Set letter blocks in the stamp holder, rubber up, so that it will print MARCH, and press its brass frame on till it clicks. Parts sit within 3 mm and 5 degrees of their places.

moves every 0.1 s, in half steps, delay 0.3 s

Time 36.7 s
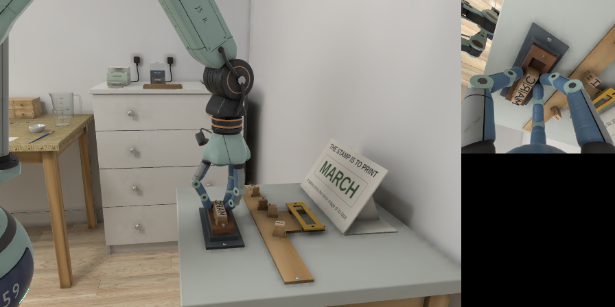C516 R498575419500600501599500514023t500465647i510506647m490506646e449445390

R578504550498510499500
R578518550498510499500
R568522542498510499500
R548518529
R529512518501502498500
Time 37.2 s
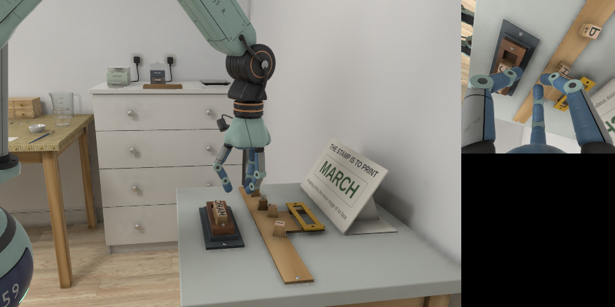C516 R508569425500600500599500511023t500465647i510506647m490506646e453449394

R511506508
hold
R500500500
hold
hold
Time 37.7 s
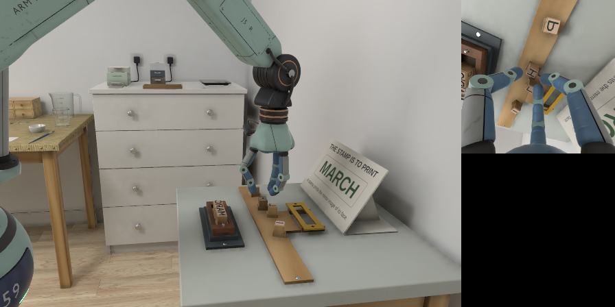C516 R522573433500600500600500505023t500465647i510506647m490506646e461459399

R500506500500502500500
R501512498
R501520498
R500526500500502500500
R500524500
R500516500
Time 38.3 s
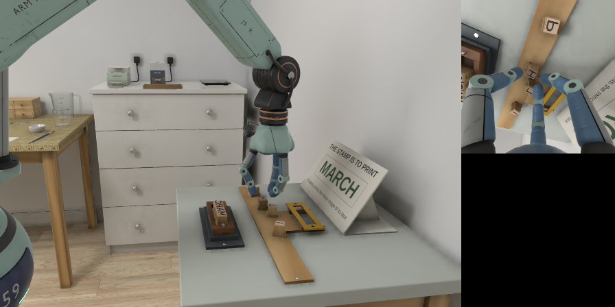C516 R522574433500600500600500504023t500465647i510506647m490506646e461459399

R500508500
hold
hold
Rt500505500i495497500m504498500
hold
